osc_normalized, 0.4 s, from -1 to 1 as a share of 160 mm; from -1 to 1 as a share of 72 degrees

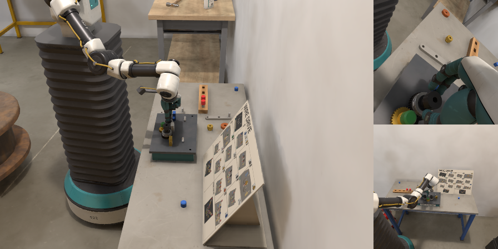R 485 -338 909, 2 0 -100, -19 98 0, 30, tips 15 24 124, 24 69 125, 6 70 125, -10 40 66, -21 39 60. Base. Camera 795 -1506 1696, -16 81 -57, 98 19 0

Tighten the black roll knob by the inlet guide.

[0.002, 0.006, -0.003, 0.000, 0.001, -0.034, 0.55, 0.001, -0.005, 0.001, -0.002, -0.025, 0.001, 0.000, -0.038, 0.000, 0.000, 0.000, 0.000, 0.000, 0.000, 0.000, 0.000, 0.000, 0.000]
